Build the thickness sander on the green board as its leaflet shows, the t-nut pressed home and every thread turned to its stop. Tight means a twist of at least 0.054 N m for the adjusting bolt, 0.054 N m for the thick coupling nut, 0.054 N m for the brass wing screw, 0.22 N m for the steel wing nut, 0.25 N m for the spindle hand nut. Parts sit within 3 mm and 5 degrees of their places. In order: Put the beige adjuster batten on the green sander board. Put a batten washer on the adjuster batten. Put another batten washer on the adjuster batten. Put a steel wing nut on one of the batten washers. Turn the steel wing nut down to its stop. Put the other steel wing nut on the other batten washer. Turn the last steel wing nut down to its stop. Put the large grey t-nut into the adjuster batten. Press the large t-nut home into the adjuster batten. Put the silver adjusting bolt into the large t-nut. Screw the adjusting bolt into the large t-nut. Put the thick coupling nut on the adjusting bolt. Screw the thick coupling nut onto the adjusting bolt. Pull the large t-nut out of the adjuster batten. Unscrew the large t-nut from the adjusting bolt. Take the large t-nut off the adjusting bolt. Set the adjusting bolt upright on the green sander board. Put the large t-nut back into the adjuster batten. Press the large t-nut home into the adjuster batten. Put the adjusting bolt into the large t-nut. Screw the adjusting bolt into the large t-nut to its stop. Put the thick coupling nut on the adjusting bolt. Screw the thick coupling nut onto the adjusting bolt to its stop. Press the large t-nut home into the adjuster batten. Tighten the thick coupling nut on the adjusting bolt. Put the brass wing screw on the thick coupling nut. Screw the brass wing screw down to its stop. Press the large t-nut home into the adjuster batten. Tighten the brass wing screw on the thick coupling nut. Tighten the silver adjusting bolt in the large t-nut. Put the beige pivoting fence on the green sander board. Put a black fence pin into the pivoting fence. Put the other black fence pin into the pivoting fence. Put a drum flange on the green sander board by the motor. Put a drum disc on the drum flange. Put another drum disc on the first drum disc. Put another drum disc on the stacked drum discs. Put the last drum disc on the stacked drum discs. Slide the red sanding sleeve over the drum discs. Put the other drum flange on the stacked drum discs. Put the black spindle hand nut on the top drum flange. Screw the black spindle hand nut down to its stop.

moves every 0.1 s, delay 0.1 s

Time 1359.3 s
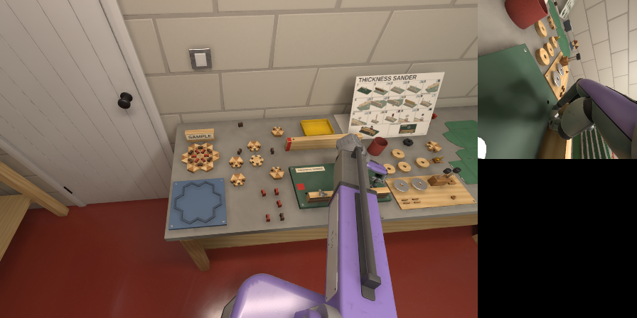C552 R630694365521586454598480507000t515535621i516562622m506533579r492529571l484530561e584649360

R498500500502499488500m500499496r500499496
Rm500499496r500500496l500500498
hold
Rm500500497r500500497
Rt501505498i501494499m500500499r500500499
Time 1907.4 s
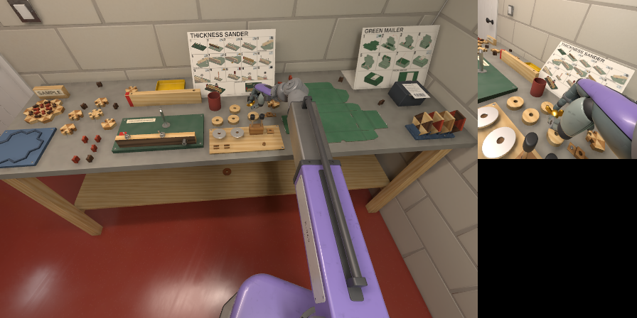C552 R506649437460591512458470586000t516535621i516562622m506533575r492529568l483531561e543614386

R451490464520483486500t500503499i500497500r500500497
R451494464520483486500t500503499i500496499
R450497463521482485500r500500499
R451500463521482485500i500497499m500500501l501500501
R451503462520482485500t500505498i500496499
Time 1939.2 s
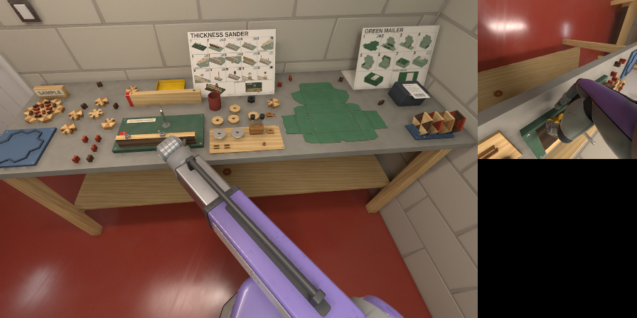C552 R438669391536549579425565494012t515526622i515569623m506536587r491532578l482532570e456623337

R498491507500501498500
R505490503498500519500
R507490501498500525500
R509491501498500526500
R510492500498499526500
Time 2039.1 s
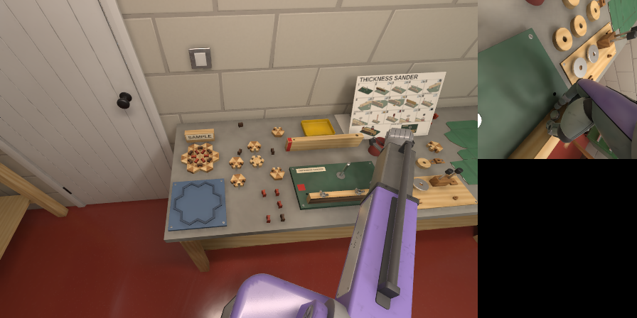C552 R631693361455578457586551503011t515526622i515569623m506537587r491531577l481532570e617635357

hold
R500504498500501501500t500505500r500501501
Rt500505500i499504501
Rt500505500i499505501
Rt500502499i500502500
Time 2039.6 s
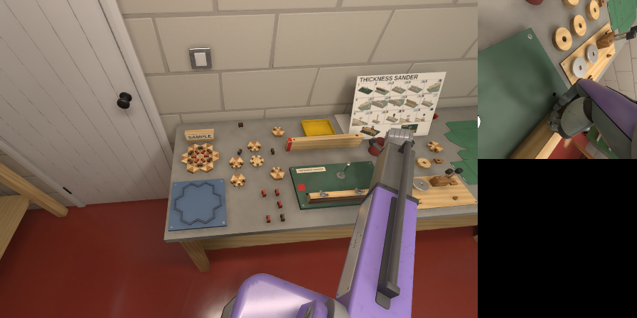C552 R631693361455579457586550502002t515533623i515566623m506537587r492530577l481532570e617635357

Rt501509496i501492499m500499498r500500498l501500498
Rt502515493i502485496m501498496r500499496l502499496
Rt502517493i502484496m501498496r500499496
Rt502518493m500498496r500499496l502500496
Rm500498496r500499496l502500496
Rm500498496r500499496l502500496
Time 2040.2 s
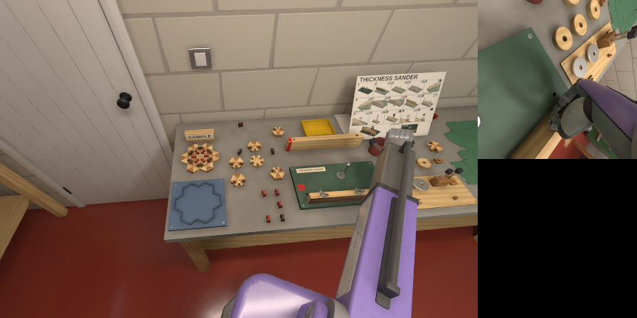C552 R631693361455578457586551502000t516535622i516562622m506534582r492529572l483531565e618635357

Rm500499496r500499496l501500496
Rt501517493m500499496r500499496l501500496
Rm500499496r500500496
Rm500499496l500500497
R499502498500499497500m500499496r499500497
R498501498501499492500
R498501498501500488500m500500497r499501498
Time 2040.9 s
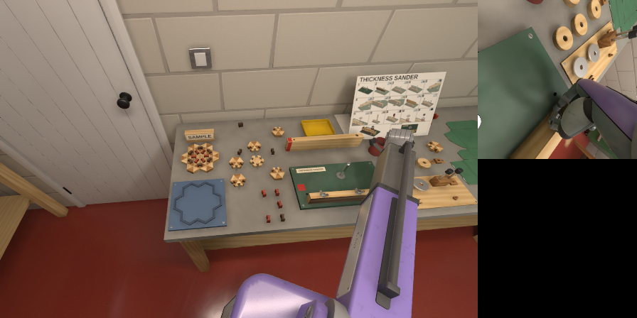C552 R631693361455578457586551502000t515535621i516562622m507532574r492528566l483531558e617635357

R498501498501500486500
R498501498501500485500
R497501498502500485500t503517494m500501498r500501498
R498501498502500485500
R498501498501500486500
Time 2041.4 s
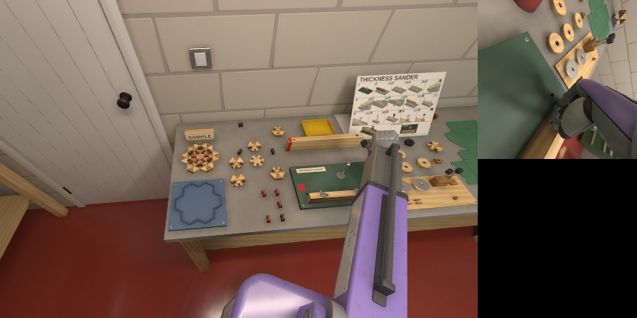C552 R631693361473587459595530503000t514536621i516563622m507532571r492529564l483531557e606636355

R498502498501500486500
R499502498501500487500
R499502498501500491500
hold
R501502498500500498500
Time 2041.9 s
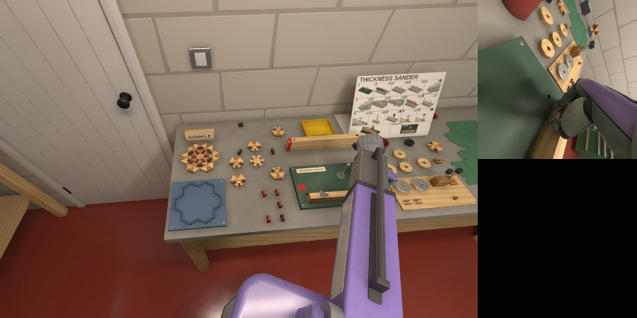C552 R630693361492591460599510503000t514536621i516563622m507533570r492529564l483531557e597639354

hold
hold
hold
R502502498500500504500t502508497i501492498r500500499
R502502498500500509500t499500500i500501500r500499500
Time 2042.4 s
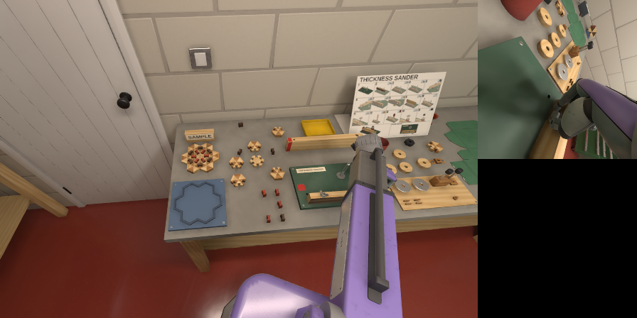C552 R630693361493591460600509503000t515536621i516563622m507533570r492529564l483531557e596639354

R503502499499500509500t500499500r499500500
R502501499499500507500i500501500r500501500
R501501499500499505500t500500499i500501500r500501500
R501500499500499504500t500500499i500502500
R501500499500500503500t500496500i500505501m500500501l500500501
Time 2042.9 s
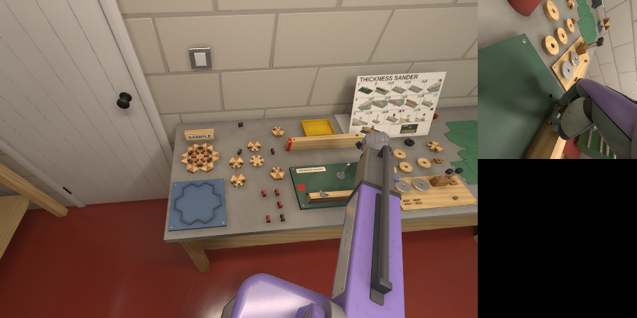C552 R630694361481589459598522503000t515534621i516564622m507533570r492529565l483531557e602637354

Rt500489501i499508501m500502505r500500505l500500502
Rt500487501m500501510r500499506l500501509
Rt500493501i499505500m500502512r499501510l500500506
Rm500501507r499501505l500500506
Ri500504499m499502504r499501503l500500505
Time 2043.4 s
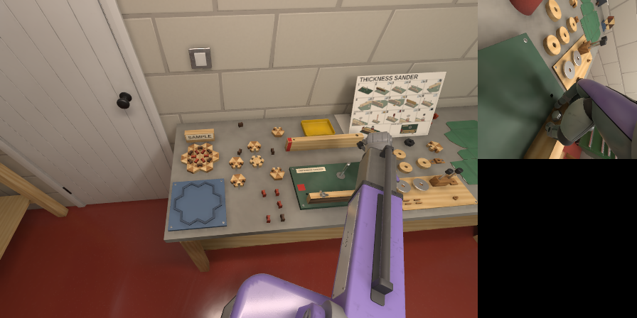C552 R631694361479589459597524503016t514522622i515571623m507534579r492529572l482531563e603637355

R500499500m499501503r500502504l500502506
Rm500501503r500501503l500501502
Ri499501500r500501502l500501502
Ri500498501m500501502l500501502
Ri500497501
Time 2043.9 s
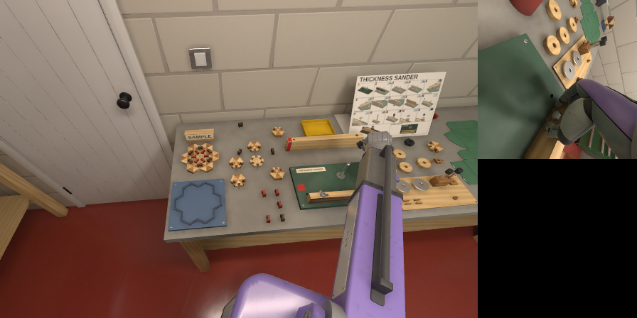C552 R630694361479589459597524503018t515522622i515575622m506536585r491531578l482532568e603637355

hold
Rm500500501l500500501
hold
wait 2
R501500499500500504500
R502500498499500507500
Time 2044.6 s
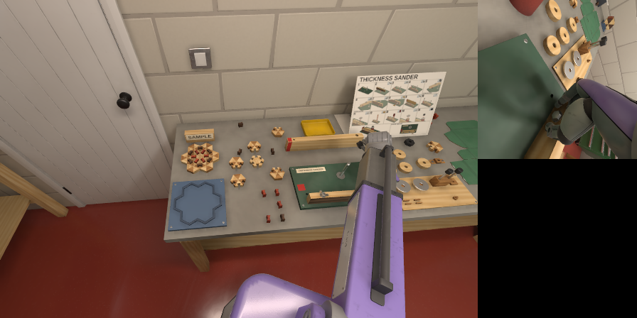C552 R630694361479589459597525503017t515522622i515572623m506536587r491532578l482532570e603637355

R502499498499500506500
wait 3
Ri499500499
Ri499499499
hold
hold
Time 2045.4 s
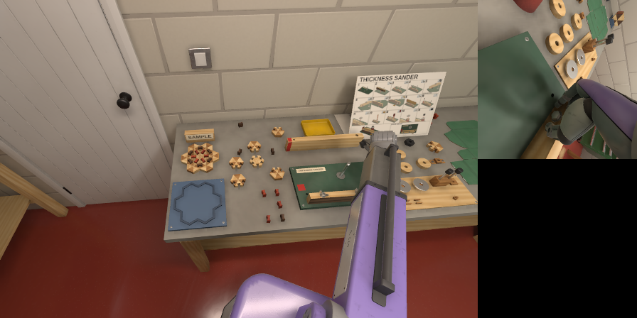C552 R631694361473587458595531503017t515522622i515573623m506536587r491532578l482532570e606636355

hold
Rt500502500i499501500
R500498498t501505500i500498501
hold
R500498498500501500500t500505500i500497500
Rt500505500i500494500
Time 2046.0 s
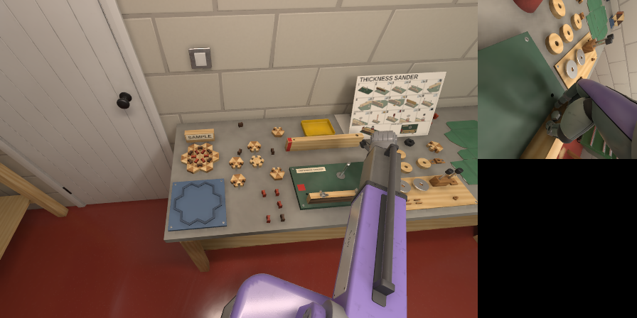C552 R631694360473587458595531503013t515526622i516572623m506536587r491532578l482532570e606636355

Ri500492499
Rt500504500i500494499
Rt500504500i500496500
Rt500504500i500499500
Rt499505500
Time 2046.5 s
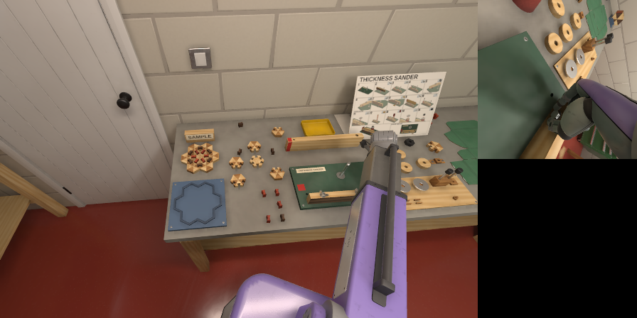C552 R631693360473587459595531502003t515532622i516564622m506536587r491532578l482532570e606636355

Rt499500500i500498500
Ri500495499
R501500499500499500500
Rt500505498i500497499
Rt501513495i501492498m500499497r500499496l501500498
Rt501520492i502485496m500498496l501499496
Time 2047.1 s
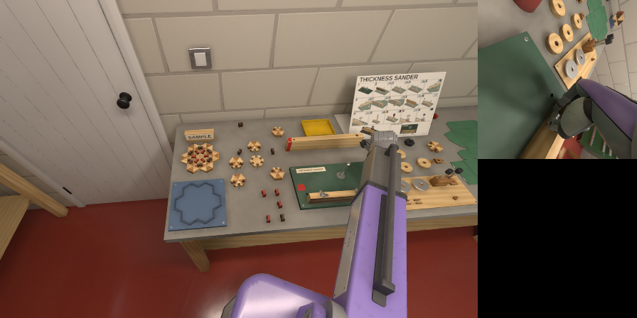C552 R631693360473587458595531503001t516533622i516562622m506536587r491532578l482532570e606636355

R500499499t501515495i502489498m500498496r500499496l502499496
R500499499501500497500t500510497i501493499m500498496r500499496l502499496
R499498499501500491500t500511496i501491498m500498496r500499496l502500496
R498499498501500487500t501510497i501493499m500499496r500499496l501499496
R497499498501500485500t501509497i501494499m500499496r500499496l501499496
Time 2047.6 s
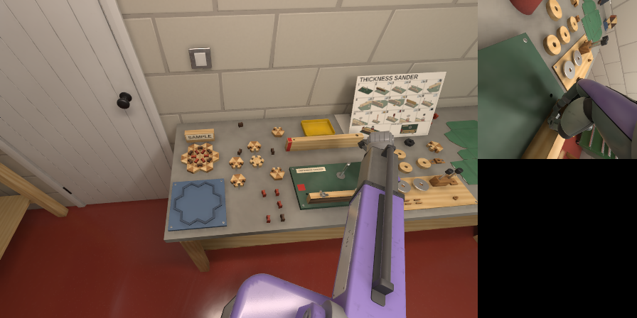C552 R631693360480589459597524503000t515534622i516562622m506533580r492530573l484531563e604636355

R497499498502500485500m500499496r500499496l500500497
R498499499502500485500t501511496i501492498m501499496r500499496l500500498
R498499499501500485500t501512496i501489497m501499496r500499496l500500498
R498500499501500485500t501514495i501487496m500499496r500500496l500500498
R498500498501500486500t501512496i501488497m500500496r500500496
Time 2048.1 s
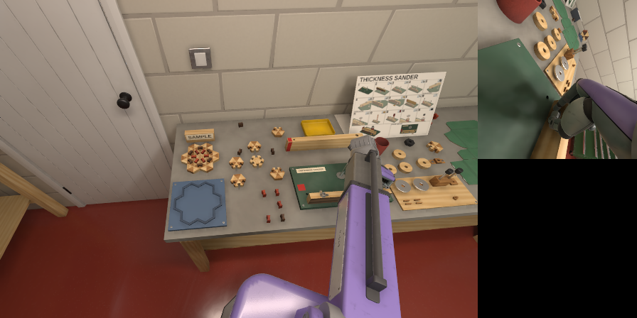C552 R630693360503592461600498503000t515535622i516563622m507532574r492528568l483530558e593641353

R499500498501500487500t502513496i502486497
R499500498501500491500t503515495i502484496m500501498r500500497
R500500498500500495500t504517494i503482495
Rt504518493i503482495m500500499
hold
